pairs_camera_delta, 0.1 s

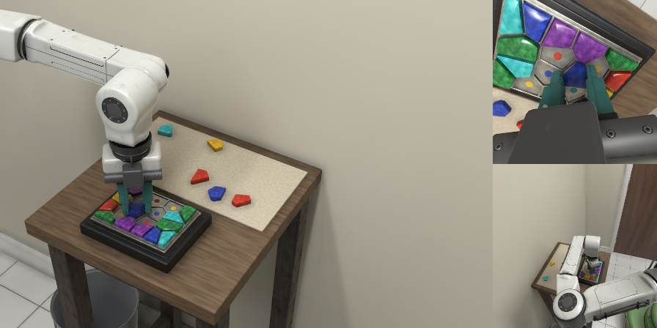R -195 72 1140, -4 77 63, -99 7 -14, 28. Base. Camera 836, 4 -78 -63

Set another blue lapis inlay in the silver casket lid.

position x=+0 y=+3 z=+3 grip=-6 | base forward=+0 left=+0 turn_left=+0.0
